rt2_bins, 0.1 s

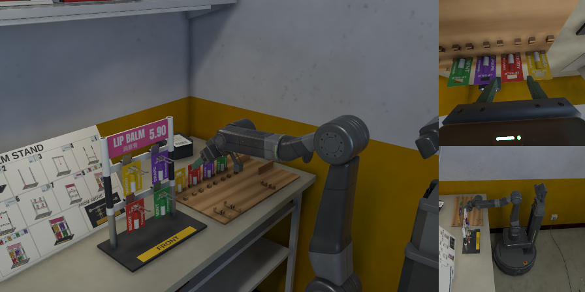R 604 -103 110, 73 -5 -68, 6 100 0, 65. Base. Camera -225 885 708, 56 -73 -38, -79 -61 1

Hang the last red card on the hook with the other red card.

0 133 127 122 128 128 128 105 128 128 128
